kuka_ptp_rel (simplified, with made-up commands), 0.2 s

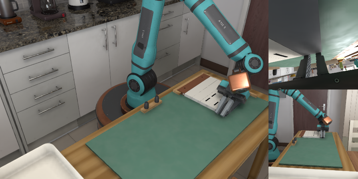R joints -55 4 126 -54 70 126, 496 330 770, 57 -51 -64, 67 75 0, 14. Camera 1279 53 1377, -83 -7 -55, -7 100 -1

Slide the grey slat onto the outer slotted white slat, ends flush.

PTP_REL {A1 -0.19, A2 -0.02, A3 -0.04, A4 0.07, A5 0.17, A6 0.06}
